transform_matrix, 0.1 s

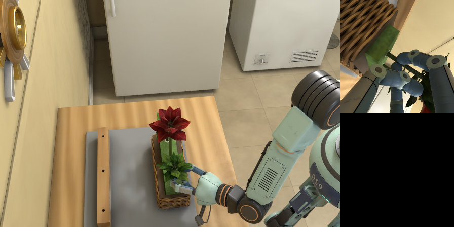R 541 -147 105, 54 -80 -27, 15 -22 96, 15, tips 0 27 102, 9 4 141, -9 4 140. Base. Camera 852 464 1134, -29 -61 -74, -91 42 1
matrix: 0.830 0.147 0.539 0.541 0.558 -0.223 -0.799 -0.147 0.002 0.964 -0.267 0.105; gripper: 0.015; thumb: 0.000 0.027 0.102; index: 0.009 0.004 0.141; middle: -0.009 0.004 0.140
base: 0.000 0.000 0.000

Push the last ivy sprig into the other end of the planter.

matrix: 0.829 0.148 0.539 0.542 0.559 -0.224 -0.798 -0.147 0.003 0.963 -0.269 0.099; gripper: 0.001; index: 0.004 0.002 0.137; middle: -0.004 0.002 0.137
